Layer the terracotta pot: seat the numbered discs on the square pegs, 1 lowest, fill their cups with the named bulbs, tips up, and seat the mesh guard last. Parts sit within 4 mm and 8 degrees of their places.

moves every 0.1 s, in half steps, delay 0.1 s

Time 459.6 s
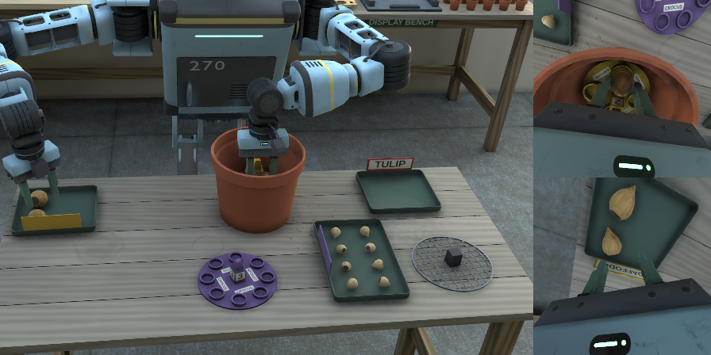C535 R381736554505600501574496567053e344668621 L508723564501600492401500485039e579658597

R494508497
hold
hold
hold
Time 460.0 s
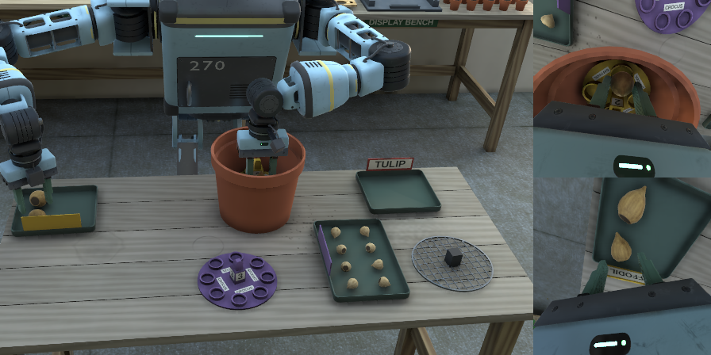C535 R379739553500600500577500564053e344669620 L507723564501600492401500485039e579658597

R500504500 L500502500
R500510500 L500506500
R500526500 L500516500500500498500
R500538500 L500524500
R500542500 L500528500
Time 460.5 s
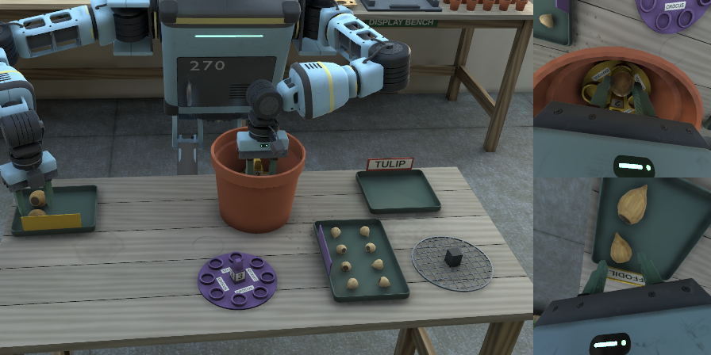C535 R379743553500600500577500564053e344671620 L507725564502600491401501485039e578660596

R500540500 L500526502
R500528500 L500518502
R500516500 L500508500
hold
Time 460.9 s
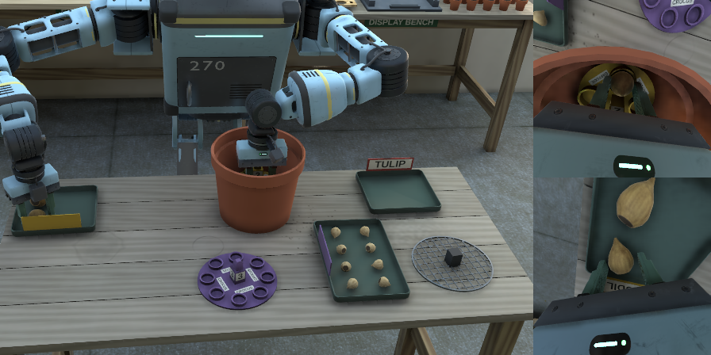C535 R379750553500600500577500564053e345673619 L508730564502600491401501485039e578662596

R500502500500500502486 L500502500500500500506
hold
L500500500
hold
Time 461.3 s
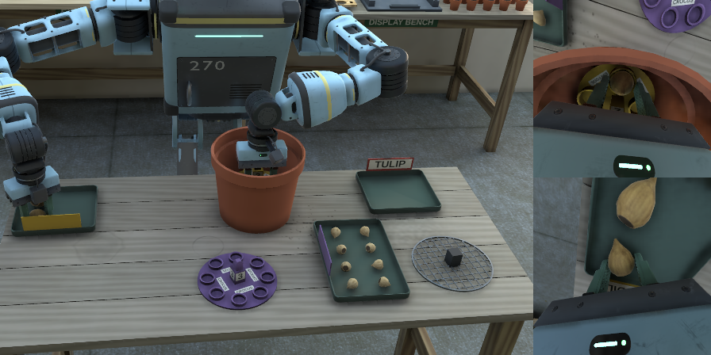C535 R379750553499600500577500564041e345673618 L508731564502600491401501485045e578662596

R500498500 L500498500
R500490500500500498497 L500492500
R504478500500502498500 L500480500
R521452504501516494500 L498450500
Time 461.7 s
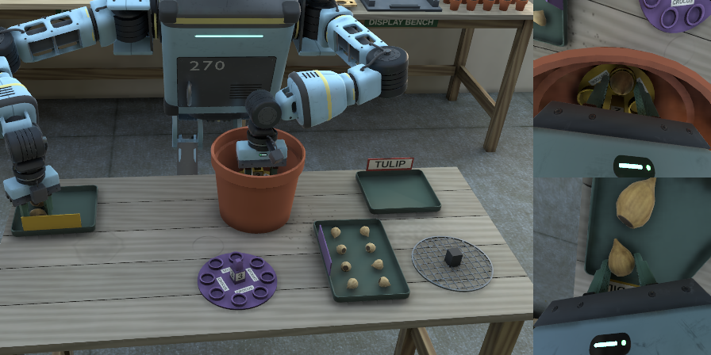C535 R379749553500600500577500564041e345672619 L507729564502600491401501485045e578661596

R541422510502532486500 L494422501498500502500
R570396517506552477500 L478398504498500514500
R593384520513570472500 L459386508497500526500
R603378523521578468500 L431390513495500543500e515472510
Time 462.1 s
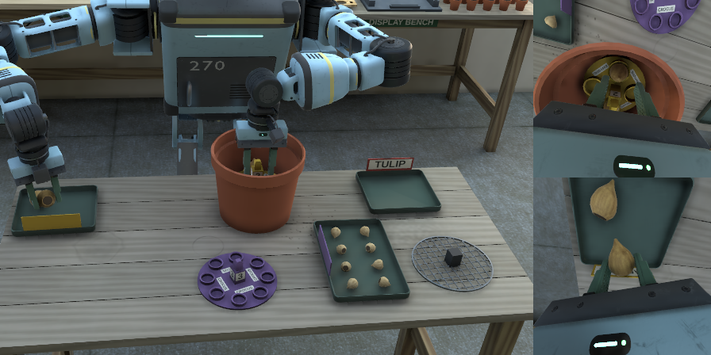C535 R388734555511599501589490544041e344669621 L505714564497599490401496485045e579655597

R609380525527580467500e503478490 L407406516492502557505
R611394524533580466500 L393436519491502563500
R611414524537578468500 L391466520491502565500
R611444524543576469500 L393488517491502565500
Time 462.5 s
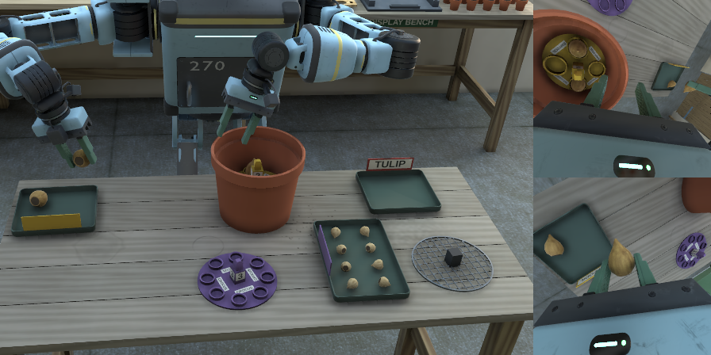C535 R414706561539592506590463475041e345664618 L484693568454588484413453487050e583657599

R609474523547574469500 L407498514492500559500
R611492522553572468500 L431502511495500543500
R611498524557566470500 L459502508495502527500
R607502523559560472500e517512474 L482502504
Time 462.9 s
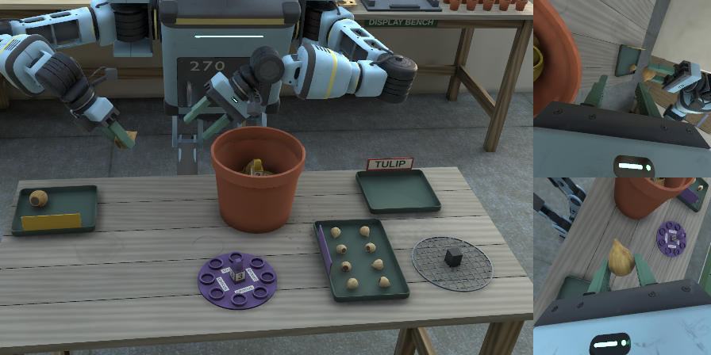C535 R438701567563577509552467421041e347667613 L466692571426564481436424491050e582670599

R597502520558554474500 L496502500500500504500
R574502516546540481500
R549504511531524487500
R525502505515512492500
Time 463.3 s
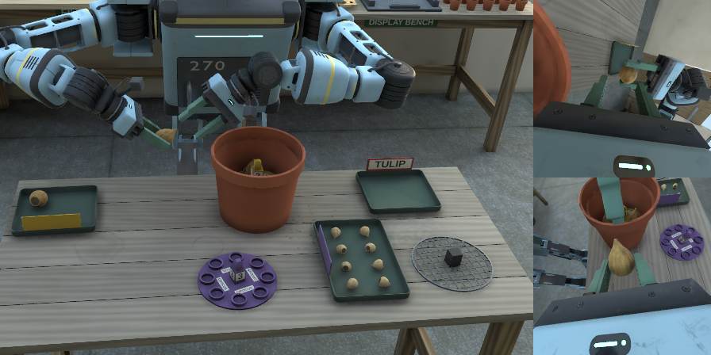C535 R456701571578562511517496402041e350670609 L465692572423562481439421492050e582671599

R508500501506504497500
hold
hold
hold
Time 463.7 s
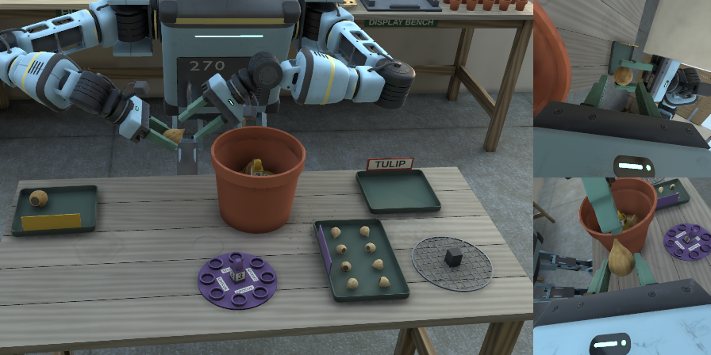C535 R458701571580560511514500401041e351670609 L465692572423562481439421492050e582671599

L496502500498500502500
L490506501498498504500
L480514500499498506500
L470522499497498506500
L463526496
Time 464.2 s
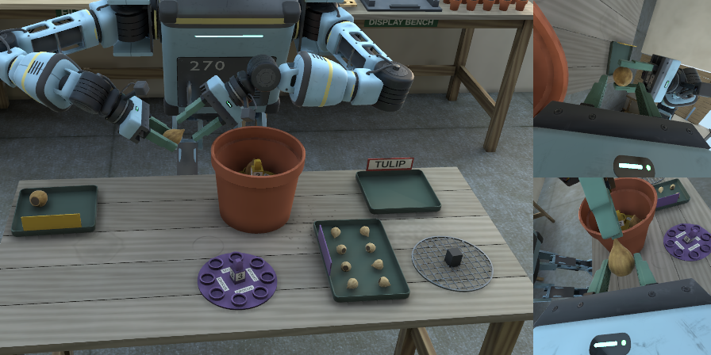C535 R458701571579560511514500401041e351670609 L463694572422559480441420492050e581673598

L465522496e471510489
R500500500 L475516497e479504492
L488510497e487502495
hold
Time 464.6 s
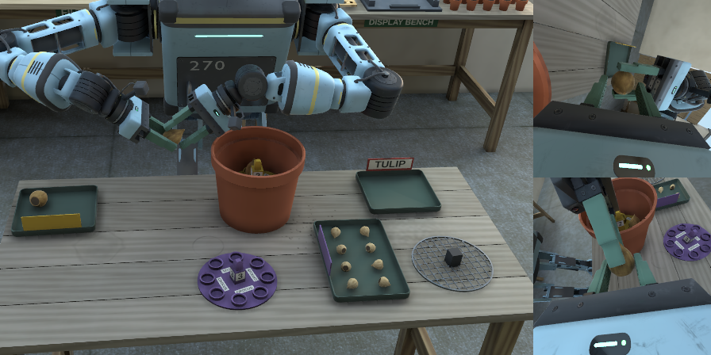C535 R458701571579560511514500401041e351670609 L455699571421558479442419492050e574676596

L500500500500500500487
hold
hold
hold
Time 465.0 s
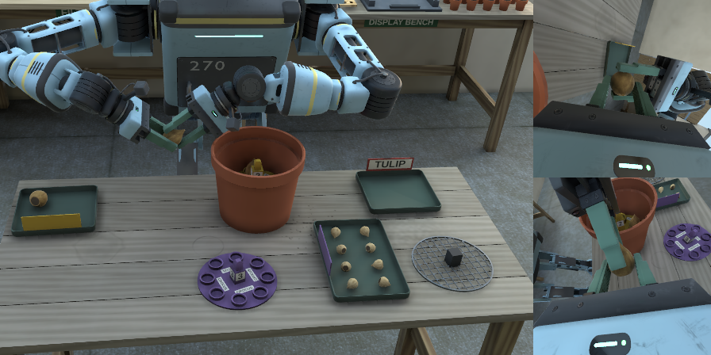C535 R458701571579560511514500401041e351670609 L455699571421558479442419492040e574676596

R500500500500500500512
L502502500500500500496
hold
hold
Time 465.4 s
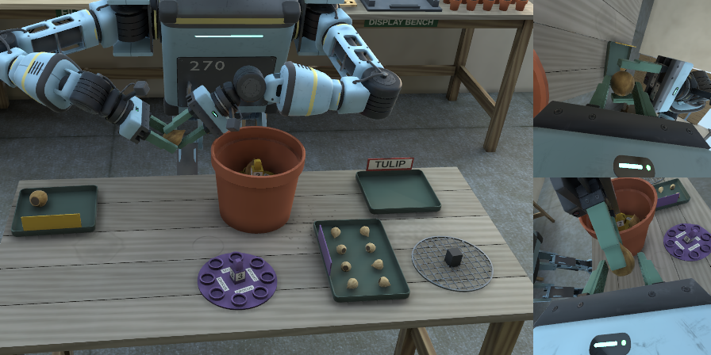C535 R458701571579560511514500401053e351670609 L455699571421558479442419492039e575676596

R498498500 L500498500
R490492499 L506494501
R475486497 L519492504
R449480489496498502500 L539490506504498498500
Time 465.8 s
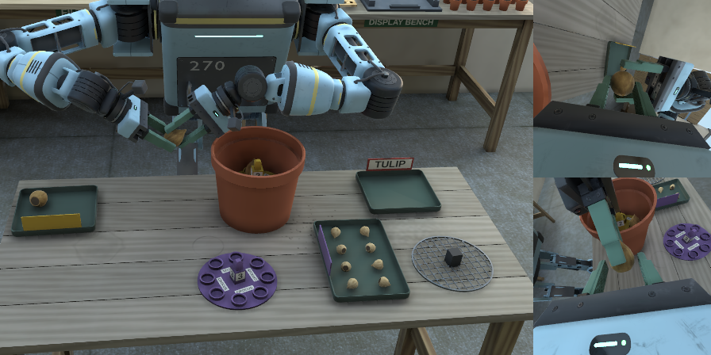C535 R455699571579560511514500401053e350669610 L457698571421558479442419492039e576676597

R424476484490494505500 L557490510512494495500
R405484480479484514500 L572494510525482487500
R395494477469474525500 L581498509538472478500
R387506474459462533500 L586500511549460471500e525444509
